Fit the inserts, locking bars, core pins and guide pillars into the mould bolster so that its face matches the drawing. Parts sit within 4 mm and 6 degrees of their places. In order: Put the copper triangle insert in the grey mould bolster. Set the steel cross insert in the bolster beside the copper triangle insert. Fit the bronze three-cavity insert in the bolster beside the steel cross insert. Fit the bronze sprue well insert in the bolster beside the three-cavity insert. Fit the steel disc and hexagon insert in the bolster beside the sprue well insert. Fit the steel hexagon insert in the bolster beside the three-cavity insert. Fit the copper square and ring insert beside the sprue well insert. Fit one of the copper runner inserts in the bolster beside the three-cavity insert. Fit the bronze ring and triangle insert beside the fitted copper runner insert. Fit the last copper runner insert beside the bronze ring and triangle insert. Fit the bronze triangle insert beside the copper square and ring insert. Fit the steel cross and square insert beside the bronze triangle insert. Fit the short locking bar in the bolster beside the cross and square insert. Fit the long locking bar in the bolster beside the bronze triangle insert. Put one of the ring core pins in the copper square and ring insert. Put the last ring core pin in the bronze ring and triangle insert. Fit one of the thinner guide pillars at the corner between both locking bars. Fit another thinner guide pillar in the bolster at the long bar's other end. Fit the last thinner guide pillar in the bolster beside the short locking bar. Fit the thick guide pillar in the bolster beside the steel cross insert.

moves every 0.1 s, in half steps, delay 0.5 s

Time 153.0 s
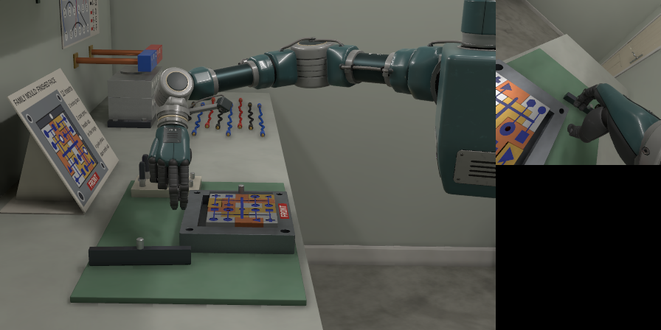C517 R467612543501600496504495400037t515521625i523572625m506573626r490541565l478539559e535553602

R501510496
hold
hold
hold
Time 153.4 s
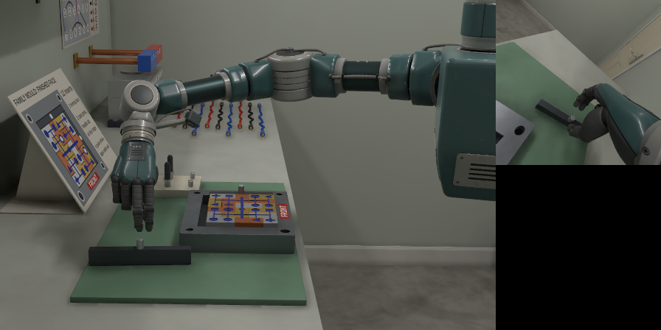C517 R454616524501600495506495400037t515521625i523573625m506573626r490540566l478539560e523557581

R500518500502500501500t500506500i500496500m500494500
R498536499
R499544498502500499500i500496500m500494500
R501536498t500505499i500496500m500494499
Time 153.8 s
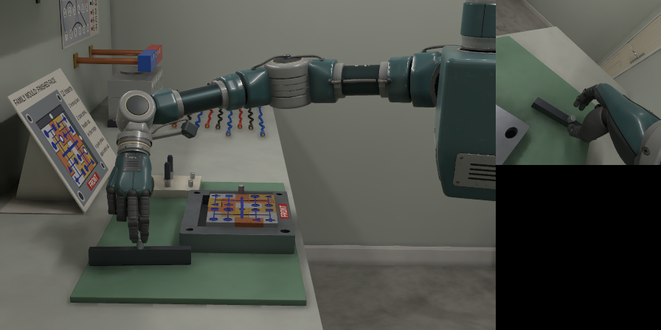C517 R453619523501600494505494400037t515521625i523573625m506573626r490540566l478539560e523559579

R502522499502500501500t500505500i500496500m500494500
R502508499i500496500m500494500
Rt499503500i500496500m500495500
Rt499504500i500496500m500494500
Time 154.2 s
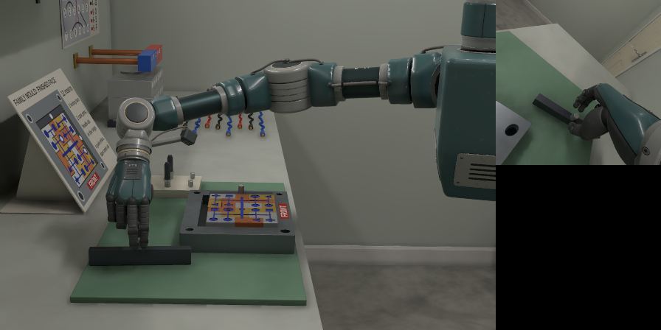C517 R453625523501600495505495400027t515526625i523569625m506567626r490540566l478539560e522562577

Rt500504500i500496500m500499499
Rt500499500i500496500
Rt500499500i500495500
Rt500502500i500499500
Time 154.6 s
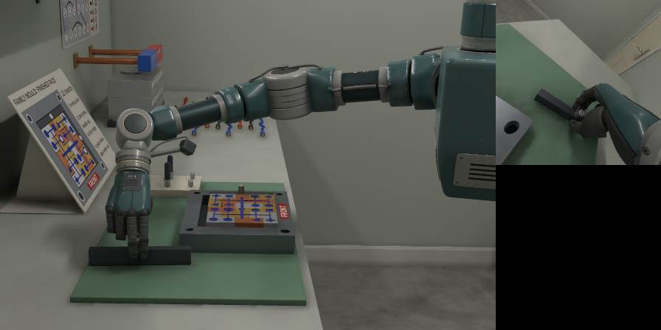C517 R453628523501600496505496400018t516531624i523565625m506561626r490540566l478539560e522564576

Rt501514496i499495498m499493498r500500499l501500499
Rt503525491i498490496m499488495r500500497l501500497
Rt504532486i498485494m499484493
Ri498485494r500500497
